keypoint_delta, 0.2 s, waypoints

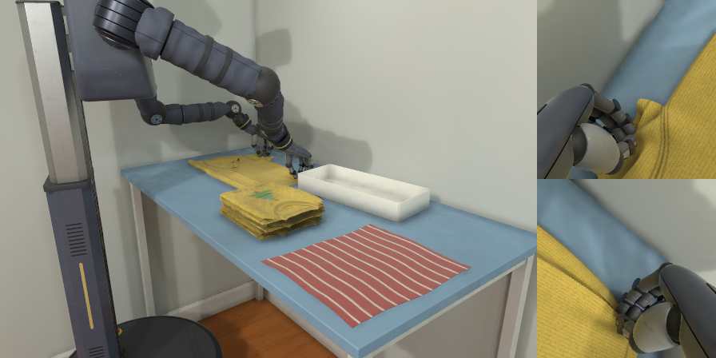R 89 428 1368, 3 100 2, 83 -4 56, 0, tips 17 45 121, 21 59 124, 4 58 123, -12 58 122, -28 60 109. L -35 428 1663, 4 100 1, -99 4 -12, 0, tips 16 -45 120, 21 -59 124, 4 -58 124, -12 -58 122, -28 -60 109. Base. Camera 442, -1 30 95, 100 2 0

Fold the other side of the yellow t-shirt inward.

R497505499499500498499500498t501514494i499488496m501496499r500498500l500499500 L498505500497500500497500500t501487494i499511497m501505499r500502500l500501500 B500500500
